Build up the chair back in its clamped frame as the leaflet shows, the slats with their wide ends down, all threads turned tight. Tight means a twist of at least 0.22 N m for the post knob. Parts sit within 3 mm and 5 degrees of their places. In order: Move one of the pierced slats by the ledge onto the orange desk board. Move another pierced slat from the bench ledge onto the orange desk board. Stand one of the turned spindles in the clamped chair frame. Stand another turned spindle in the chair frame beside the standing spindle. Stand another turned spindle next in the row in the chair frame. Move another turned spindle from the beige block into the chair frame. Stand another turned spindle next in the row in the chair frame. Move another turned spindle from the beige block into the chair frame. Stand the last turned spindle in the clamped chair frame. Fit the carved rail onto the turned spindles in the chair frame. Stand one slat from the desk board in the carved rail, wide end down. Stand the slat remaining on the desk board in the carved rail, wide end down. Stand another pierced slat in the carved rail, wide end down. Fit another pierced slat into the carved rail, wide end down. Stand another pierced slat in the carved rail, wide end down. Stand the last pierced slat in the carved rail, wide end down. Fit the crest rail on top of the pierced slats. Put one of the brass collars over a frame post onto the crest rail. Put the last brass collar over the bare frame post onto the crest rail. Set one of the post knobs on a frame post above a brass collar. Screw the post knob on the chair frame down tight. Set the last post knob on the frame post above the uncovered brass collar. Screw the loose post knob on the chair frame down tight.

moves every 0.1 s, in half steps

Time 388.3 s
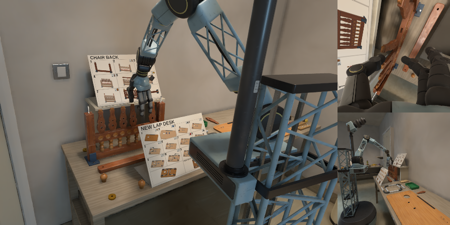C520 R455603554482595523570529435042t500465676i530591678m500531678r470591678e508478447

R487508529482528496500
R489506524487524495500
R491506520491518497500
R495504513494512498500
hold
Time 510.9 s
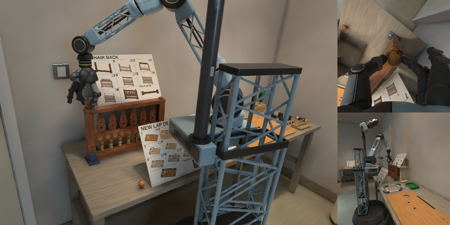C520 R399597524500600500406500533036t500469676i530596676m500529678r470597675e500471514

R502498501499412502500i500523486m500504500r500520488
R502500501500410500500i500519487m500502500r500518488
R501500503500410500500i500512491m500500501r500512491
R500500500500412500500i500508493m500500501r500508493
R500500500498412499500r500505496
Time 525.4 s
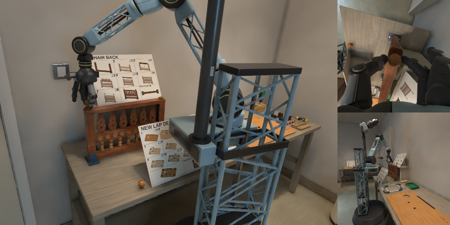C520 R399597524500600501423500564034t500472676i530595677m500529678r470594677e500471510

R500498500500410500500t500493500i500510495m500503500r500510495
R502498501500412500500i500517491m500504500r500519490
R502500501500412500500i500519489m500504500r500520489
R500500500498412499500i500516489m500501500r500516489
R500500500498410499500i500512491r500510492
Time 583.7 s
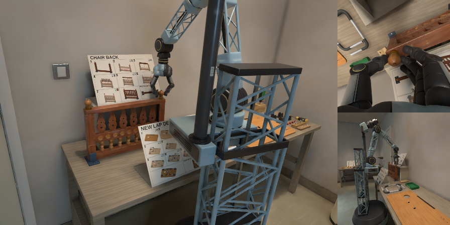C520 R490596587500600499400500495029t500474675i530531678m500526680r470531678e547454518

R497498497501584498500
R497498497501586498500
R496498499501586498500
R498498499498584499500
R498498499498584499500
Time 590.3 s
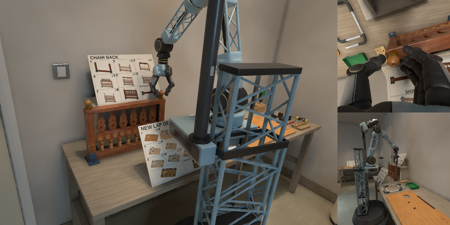C520 R490596587500600499407499464046t500467676i530531678m500536678r470531678e548453519

R502500501500418500500
R502500501499418502500
R500500500499418502500
R500500500502418501500
R500500500502418501500
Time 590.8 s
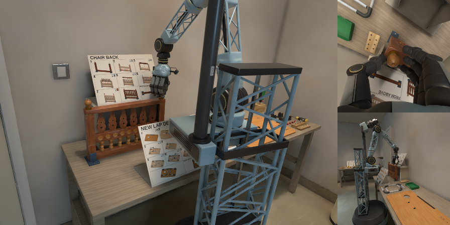C520 R490596587500600499459499409046t500467676i530531678m500536678r470531678e549453520

R500500500499418502500
R499500502499418502500
R500500500500430500500
R501498498500462500500
hold
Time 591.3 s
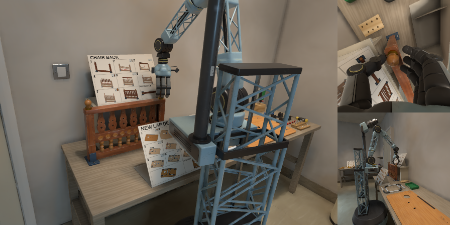C520 R490596587500600499521499402046t500467676i530531678m500536678r470531678e550453521

hold
hold
R500500500500500500500t500509500m500490500
hold
Rm500490500
Rt500510500m500491500
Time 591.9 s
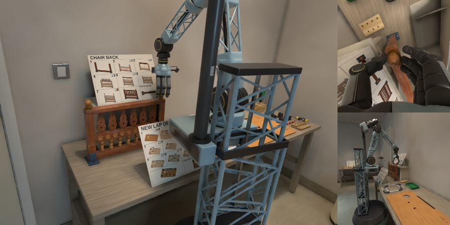C520 R490596587500600499522499402033t500471676i530531678m500527678r470531678e550453521

Rt500513499m500493500
Rt500516498m500493500
Rt500518496m500489499
R501502496t500519493m500487497
Rt500519491m500484495
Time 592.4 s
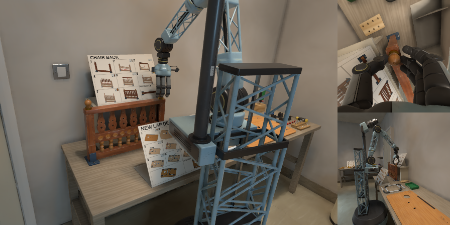C520 R490596588500600499522500402028t500474678i530531678m500526680r470531678e550453521

Rt500517491
Rt500515492
hold
R502500494500506500500
R501500496500536500500
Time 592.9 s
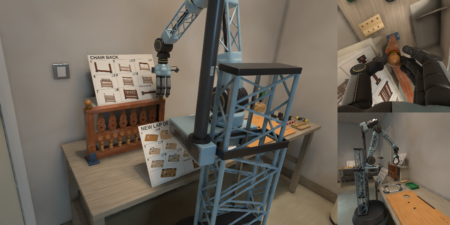C520 R490596587500600499520499402028t500474676i530531678m500525679r470531678e550453521

R501500496501566498500
R501500496501580498500
R501500496501584498500e491500488
R501500496500586500500
R499500496500584500500
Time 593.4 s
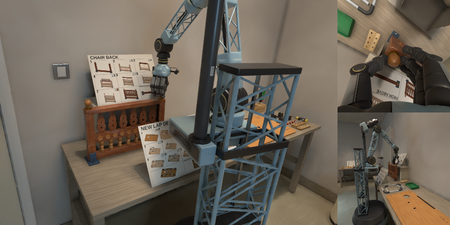C520 R490597587500600499452499413028t500474675i530531678m500525679r470531678e548454519

R501500496501584498500
R499500496501584498500
R499498496499584497500
R499498496499584497500
R499500496501584498500
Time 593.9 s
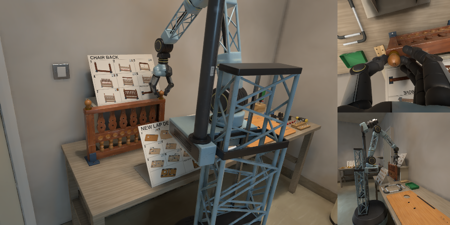C520 R490597587500600499404500472028t500474675i530531678m500525679r470531678e547454519

R499498496501584498500
R499498497501586498500
R499498497499586497500
R499498497498584499500
R499498497501584498500
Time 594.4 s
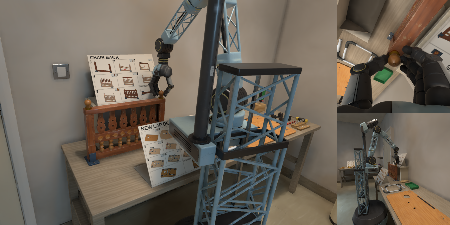C520 R490597587500600499413500548028t500475675i530531678m500526679r470531678e546454518

R499498497501584498500
R498498499499584497500
R498498499499584497500
R500498500499584497500
R500498500498582499500
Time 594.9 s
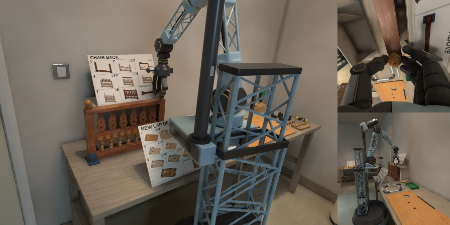C520 R490597587500600499473501596028t500475675i530531678m500526680r470531678e545454517

R500498500498582499500e490500492
R500498500501584498500
R500498500501584498500
R502498501498582499500
R502498501498582499500
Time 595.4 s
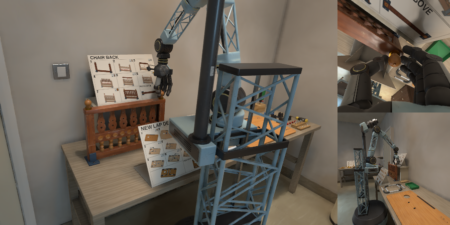C520 R489597587500600500549500587028t500475675i530531678m500526680r470531678e543454515

R503498499499584497500
R503498499499584497500
R504498499498582499500
R504498499500582500500
R505498498500584500500
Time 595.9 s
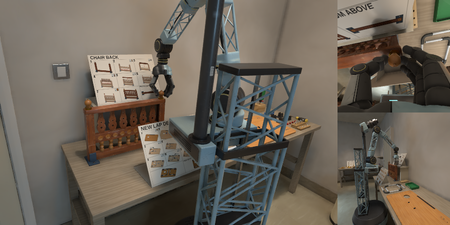C520 R489597587500600500596500527027t500475675i530531678m500526680r470531678e542454514

R503498497499584497500
R505498498499584497500
R503498497498584499500
R504498495498578499500e491500488
R504498495498546499500
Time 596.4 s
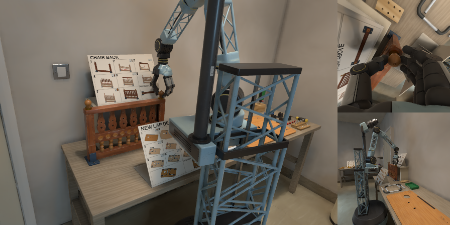C520 R489597588500600499588500452027t500475675i530531678m500526680r470531678e539454513

R504498495500514500500
R504498495
hold
Rt500492500m500511500
Rt500487500m500510500
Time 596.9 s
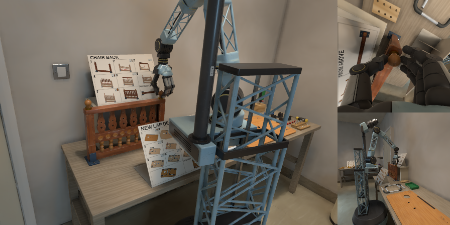C520 R490597587500600499584500446033t500472675i530531678m500528679r470531678e539454512

Rt500484499m500510499
R501498498500500500500t500487499m500509500
Rt500499500m500503499
Rt500505501
Rt500507501m500499499
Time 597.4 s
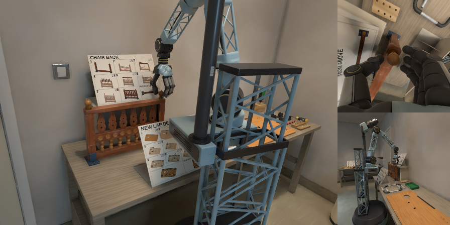C520 R490596587500600499584500446051t500463675i530531678m500537679r470531678e539454512

Rt500505501
hold
hold
Rt500501500
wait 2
R500500500500476500500
R500500500500452500500
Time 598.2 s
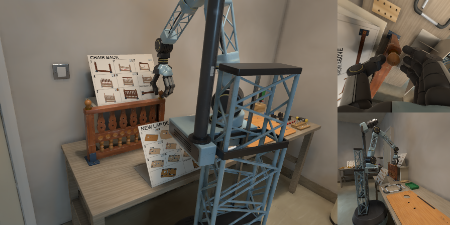C520 R490596587500600499588500452046t500467676i530531678m500537678r470531678e539454512

R502500501500432500500
R500500500499420502500
R500500500499416502500
R500500500501416503500
R500498500501418503500
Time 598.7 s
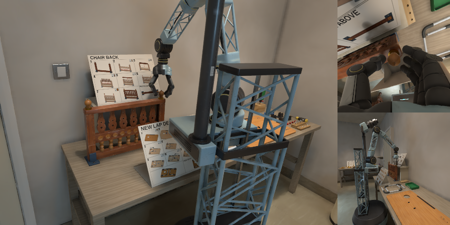C520 R490597587500600499597500523046t500467676i530531678m500537678r470531678e541454514

R502498501499418502500
R502500501499418502500
R500502500499418502500
R500500500502418501500
R500500500502418501500
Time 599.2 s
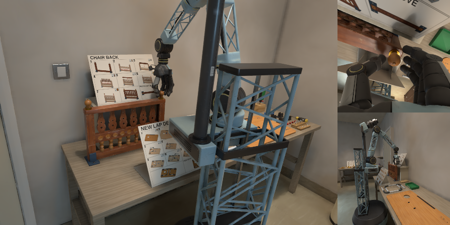C520 R490597587500600499553501585046t500467676i530531678m500537678r470531678e543454515

R500500500499418502500
R500500500499418502500
R500498500499418502500
R501498498499418502500
R502500501501418503500
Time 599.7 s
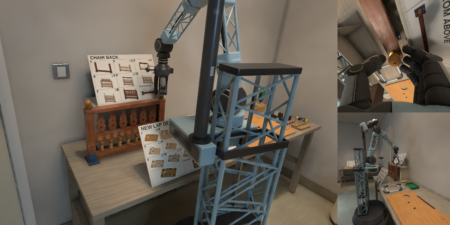C520 R490596587500600499478501598046t500467676i530531678m500537678r470531678e545454516

R502500501502418501500
R500500500500418500500
R500500500499418502500
R500500500499418502500
R502498501500418500500
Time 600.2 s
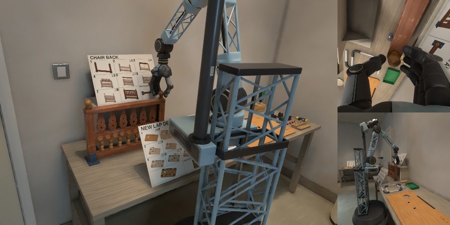C520 R490597587500600499416500554046t500467676i530531678m500537678r470531678e546454517

R500498500500418500500
R500500500499418502500
R500500500499418502500
R500500500501418503500
R500500500501418503500
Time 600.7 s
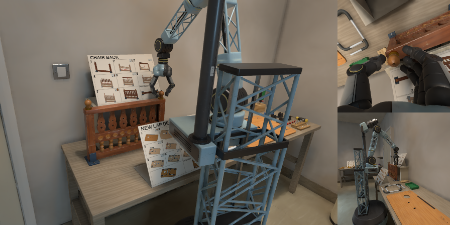C520 R490597587500600499402500479046t500467676i530531678m500537678r470531678e548453518

R500500500500418500500
R500500500500418500500
R499500502499418502500
R502498501499416502500
R502500501500418500500
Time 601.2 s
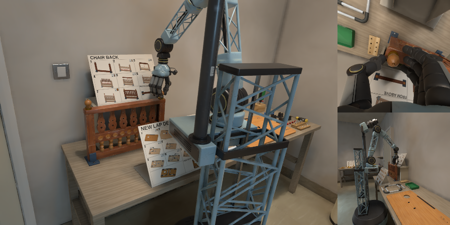C520 R490596587500600499446499416046t500467676i530531678m500537678r470531678e549454520

R500500500502418501500
R500500500501418503500
R500500500499418502500
R500500500500430500500
R500500500500462500500
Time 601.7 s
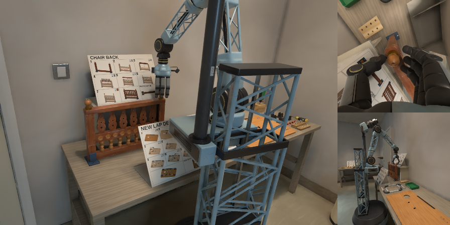C520 R490597587500600499517499401046t500467676i530531678m500537678r470531678e550454521

hold
hold
hold
Rt500509500m500490500
hold
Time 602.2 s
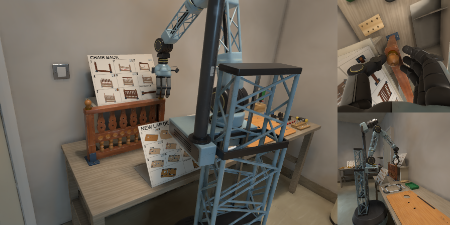C520 R490597587500600499522499402040t500469676i530531678m500533678r470531678e550454521

Rm500490500
Rt500510500m500490500
Rt500513499m500493500
Rt500516497m500491499
Rt500519495m500488498
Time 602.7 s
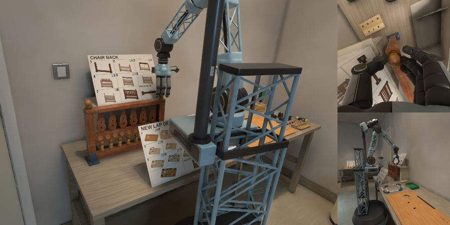C520 R490596588500600500521500402029t500474678i530531678m500526680r470531678e550453521

Rt500520493m500486497
Rt500520492m500485496
Rt500520491m500484495
Rt500518491
hold
R500500494500506500500
R502500494500534500500
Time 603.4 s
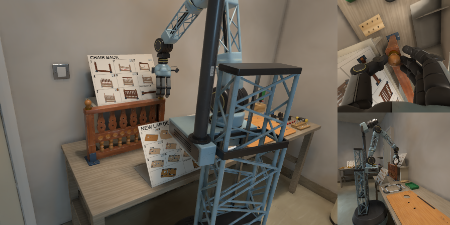C520 R490597588500600499520499402028t500474676i530531678m500526679r470531678e550454521

R502500494500566500500
R502500494501580498500
R502500494501584498500e491498490
R500498494499584497500
R500498494498584499500
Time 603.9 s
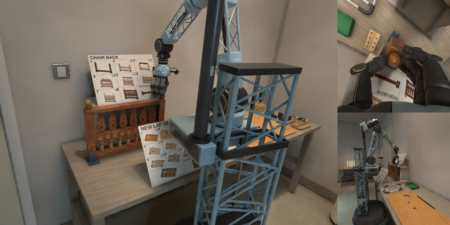C520 R490597588500600499452499412028t500474676i530531678m500526679r470531678e548453520

R500498494500584500500
R500498494501584498500
R499498496501584498500
R499498496501584498500
R498498495501584498500
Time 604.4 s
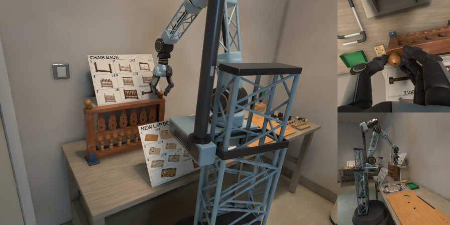C520 R490597587500600499404499472028t500475675i530531678m500526680r470531678e548453519

R497498497499586497500
R497498497499580497500
R499498497500550500500
hold
hold
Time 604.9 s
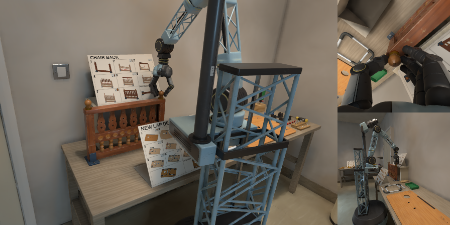C520 R490597587499600499403499525028t500475675i530531678m500527680r470531678e547453518

hold
R498498499499536497500
R496500499499572497500
R498500499499584497500
R498498499501586498500
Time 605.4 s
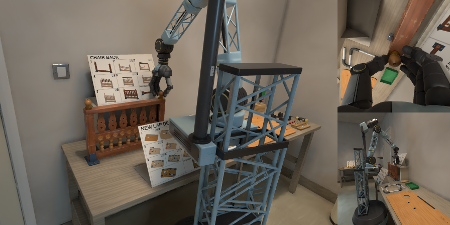C520 R490597587499600499421500562028t500476675i530531678m500527680r470531678e546453518

R498498499501586498500
R498498499499586497500
R499498502499586497500e488502493
R499498502499584497500
R499498502501584498500
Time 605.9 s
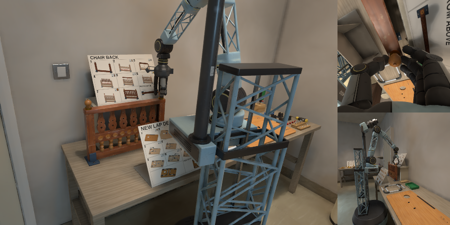C520 R490597587500600499490501600027t500477675i530531678m500527680r470531678e544454516

R501498503501584498500
R501498503500584500500
R501498503498586499500
R504498501499586497500
R504498501499584497500
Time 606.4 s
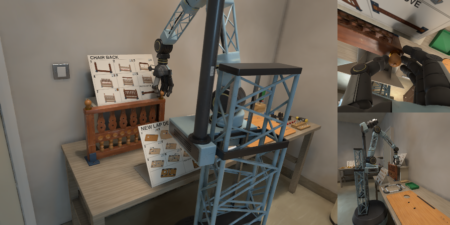C520 R489597587500600499565501576027t500477675i530531678m500527680r470531678e542454515

R504498501501584498500
R506498502501584498500
R506498500501584498500
R506498500498584499500
R507498498498584499500
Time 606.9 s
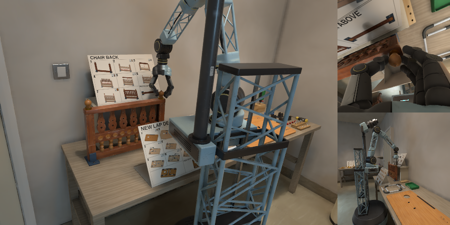C520 R489597587500600499600500507027t500476675i530531678m500527680r470531678e541454514

R507498498499586497500e490500488
R506498496499586497500
R506498496499568497500
R508498496501534498500
R506498496
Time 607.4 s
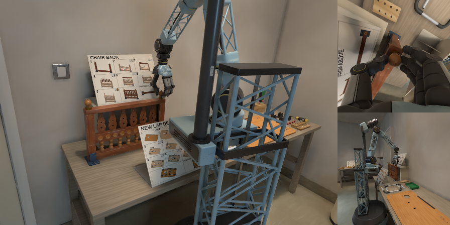C520 R489597588500600500584500446027t500476675i530531678m500526680r470531678e539454512

R506498496498500499500
R506498496498500499500
hold
hold
Rt500490500m500511500
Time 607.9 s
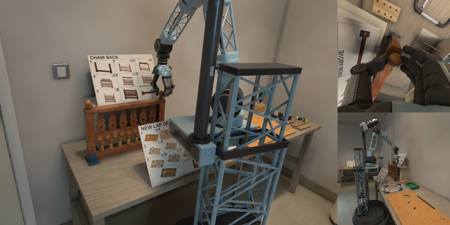C520 R489597588500600500584500446027t500476675i530531678m500527680r470531678e538454512

Rt500485500
Rt500484499
Rt500487499m500507500
Rt500499500m500502499
Rt500505501m500500499
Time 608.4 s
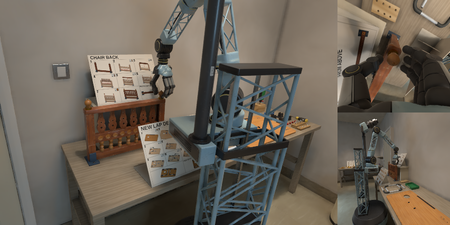C520 R490597587500600499584499446054t500461674i530531678m500537679r470531678e539454512

Rt500507502m500499499
Rm500499499
Rt500503501
hold
hold
R502500501500476500500
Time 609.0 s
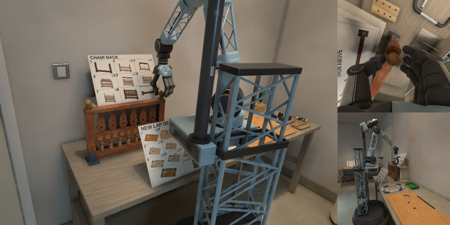C520 R490597587500600499584499446046t500467676i530531678m500536678r470531678e539454512

R502498501499452502500
R500498500499432502500
R500500500501420503500
R500500500501416503500
R502498501499414502500
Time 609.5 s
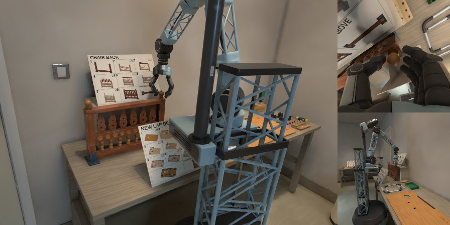C520 R490597587500600499600500507046t500467676i530531678m500536678r470531678e541454513

R500498500500414500500
R500500500502416501500
R500500500501418503500
R502500501499418502500
R500500500499418502500
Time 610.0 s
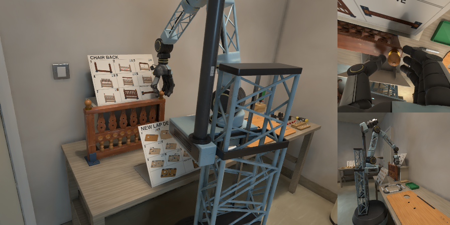C520 R490597587500600499565501576046t500467676i530531678m500536678r470531678e543454515

R500500500499418502500
R501500498499418502500
R500500500500418500500
R500500500502418501500
R500500500501418503500
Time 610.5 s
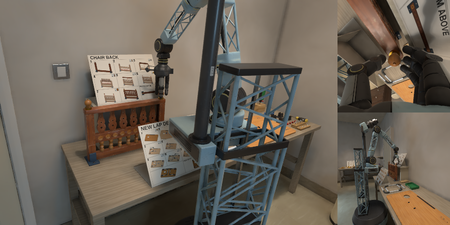C520 R490597587500600499492501600046t500467676i530531678m500536678r470531678e544454516

R502498501499418502500
R500500500499418502500
R500500500499418502500
R500500500500418500500
R500498500500418500500
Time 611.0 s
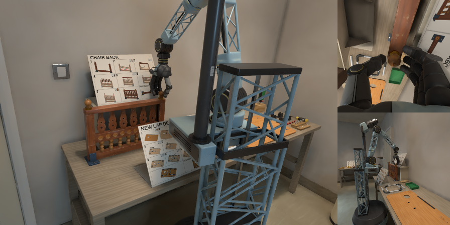C520 R490597587500600499424501565046t500467676i530531678m500536678r470531678e546454517

R500500500499418502500
R502500501501418503500
R502500501501418503500
R500498500500418500500
R500500500500418500500
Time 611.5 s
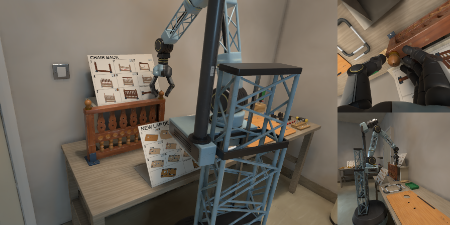C520 R490597587500600499400500493046t500467676i530531678m500536678r470531678e547453518

R500500500499418502500
R500500500499418502500
R500500500500416500500
R500500500502418501500
R500500500501418503500
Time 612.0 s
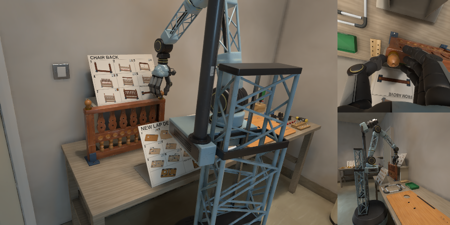C520 R490597587500600499434500425046t500467676i530531678m500536678r470531678e549453520

R502498501499418502500
R502500501500418500500
R500500500500418500500
R500500500499418502500
R500500500499434502500
